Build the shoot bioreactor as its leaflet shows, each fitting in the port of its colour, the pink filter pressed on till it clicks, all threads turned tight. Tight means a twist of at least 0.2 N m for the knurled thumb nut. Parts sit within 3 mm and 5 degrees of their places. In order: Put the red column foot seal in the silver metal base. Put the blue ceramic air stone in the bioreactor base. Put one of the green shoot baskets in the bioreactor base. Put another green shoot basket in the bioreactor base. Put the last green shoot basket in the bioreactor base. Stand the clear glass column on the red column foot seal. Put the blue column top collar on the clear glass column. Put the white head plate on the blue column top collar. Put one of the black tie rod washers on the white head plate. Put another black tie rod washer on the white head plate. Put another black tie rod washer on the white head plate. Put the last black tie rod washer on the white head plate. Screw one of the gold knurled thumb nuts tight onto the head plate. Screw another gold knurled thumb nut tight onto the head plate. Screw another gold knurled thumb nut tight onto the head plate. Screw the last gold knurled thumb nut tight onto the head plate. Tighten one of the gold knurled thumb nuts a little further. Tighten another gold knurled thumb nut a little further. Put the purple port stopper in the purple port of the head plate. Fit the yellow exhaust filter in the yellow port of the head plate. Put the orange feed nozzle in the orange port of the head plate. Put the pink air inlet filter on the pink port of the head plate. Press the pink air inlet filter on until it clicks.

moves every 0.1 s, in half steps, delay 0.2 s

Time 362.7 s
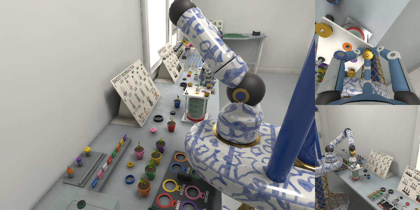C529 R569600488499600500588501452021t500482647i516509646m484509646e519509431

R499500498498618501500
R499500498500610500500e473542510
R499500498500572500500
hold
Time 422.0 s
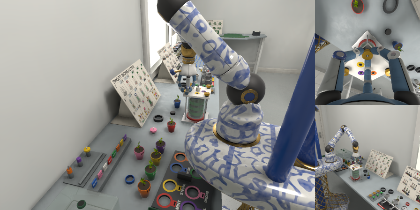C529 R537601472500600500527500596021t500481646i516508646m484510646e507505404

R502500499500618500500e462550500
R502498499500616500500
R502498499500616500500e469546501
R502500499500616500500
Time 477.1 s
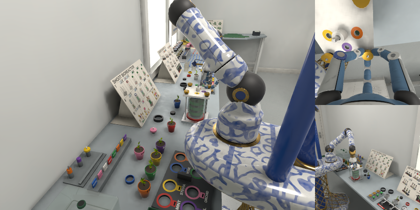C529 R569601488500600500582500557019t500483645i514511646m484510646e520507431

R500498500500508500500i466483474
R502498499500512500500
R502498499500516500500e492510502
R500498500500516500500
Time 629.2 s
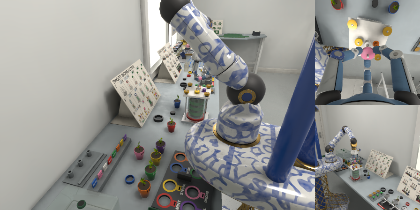C529 R553586480500600500564500577029t500478646i520511646m481511646e512503413

R500508500
hold
hold
R500500500
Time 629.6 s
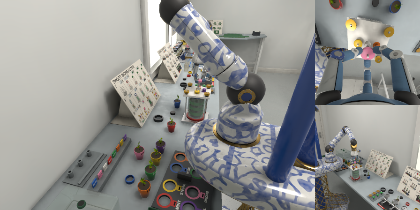C529 R553589480500600500564500577029t500478646i520511646m481511646e512503413

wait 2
R500504500
R500506500
R500506500
R500506500
R500508500
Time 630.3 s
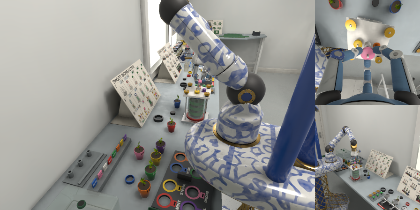C529 R553590480500600500564500577029t500478646i520511646m481511646e512504414

R500508500
R500508500
R500506500
R500506500
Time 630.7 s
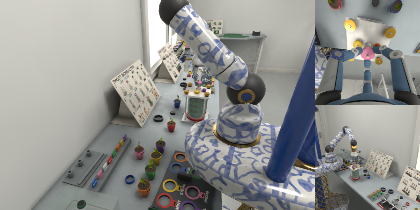C529 R553591480500600500564500577029t500478646i520511646m481511646e512504414

R500506500
R500508500
R500508500
R500500500
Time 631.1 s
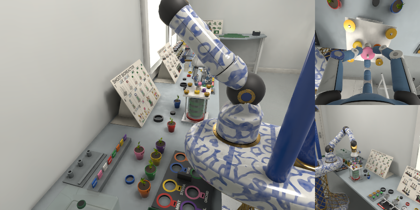C529 R553593480500600500564500577029t500478646i520511646m481511646e512504414

hold
hold
hold
hold
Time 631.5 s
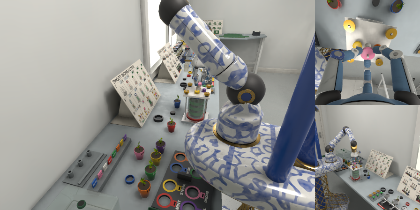C529 R553593480500600500564500577029t500478646i521511646m481511646e512504414

hold
R500504500
R500506500
R500508500
R498512501
R498514501
R500516500
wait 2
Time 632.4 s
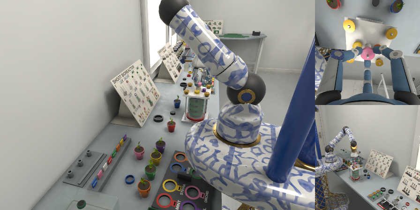C529 R553593479500600500564500577028t500478645i521511646m481511646e512504415

hold
R498510501
R498506501
R498502501
R498500501
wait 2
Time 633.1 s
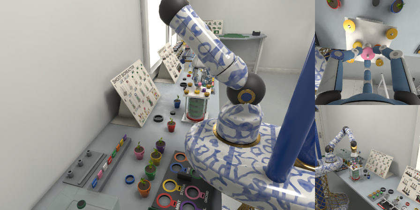C529 R553593479500600500564500577028t500478645i520511646m481511646e512504414

R500498500
hold
hold
R498496501
hold
hold
R500500500
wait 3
Rt500523488i470483481m529483480
Rt500510496i486492494m514492494
Rt500499500i500500501m500500501
Rt500499500i501500500m499500500
Rt500499499i501501499m499501499
Rt500499499i501501499m499501499
Rt500496500i503502500m497502500
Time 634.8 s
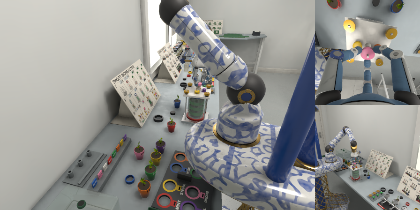C529 R553593479500600500564500577034t500476646i523512646m478512646e512504414

Rt500491501i507504500m492505500
Rt500493501i505504500m493504500
Rm496503500
hold
hold
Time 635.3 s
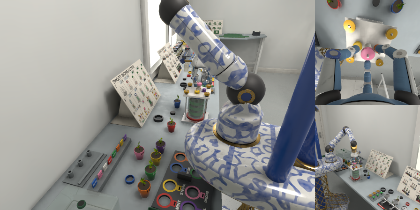C529 R553593479500600500564500577048t500468646i528516646m472516646e512504414

R500470500t500499500
R501438497t500496500i503501500m497501500
R502410483t500494500i505502500m495502500e511474462
R504398470e512472450
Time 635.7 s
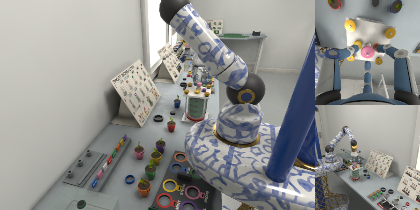C529 R553587479500600500564500577051t500467646i529517646m471517646e513502412

R506396456497500499500t500498500e511470441
R507402451e511474441
R508422457
R505444468
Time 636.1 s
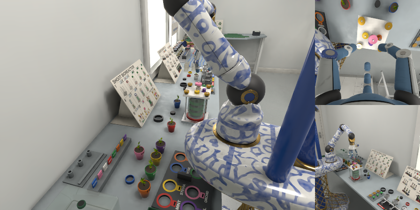C529 R554567472500600500564500577060t500462646i533519646m467519646e516496400

R502470483
hold
hold
hold
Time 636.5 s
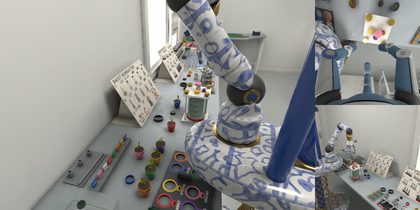C529 R555559467500600499564501577060t500462646i533519646m467519646e517494396

hold
hold
hold
hold
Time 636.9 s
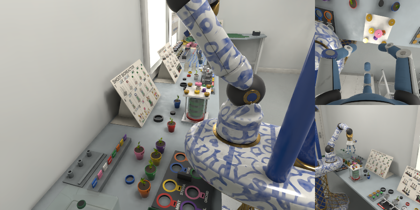C529 R555559467500600499564501577060t500462646i533519646m467519646e517494396

hold
hold
hold
hold
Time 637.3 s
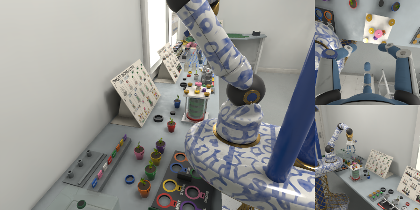C529 R555559467500600499564501577060t500462646i533519646m467519646e517494396

done
